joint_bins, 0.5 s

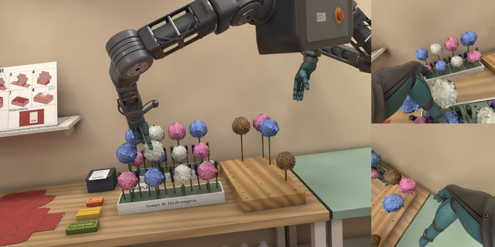R joints -37 20 39 136 49 -96 31, 250 -395 340, -25 49 -83, 77 -43 -48, 96, tips 15 -12 123, 21 106 124, 4 106 125, -13 107 122. L joints 54 61 -87 93 78 -24 8, 530 267 247, -8 -19 -98, -90 43 -1, 96, tips 15 12 123, 24 -106 124, 6 -106 125, -10 -41 66. Torso joints 763. Base. Camera -635 1067 617, 74 -64 -21, -67 -74 -11

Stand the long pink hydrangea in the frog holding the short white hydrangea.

128 128 128 128 128 128 128 255 128 128 128 128 128 128 128 128 128 128 128 128 128 129 129 129 128 127 128 255 128 128 128 128 128 128 128 128 128 128 128 128 128 128 128 128
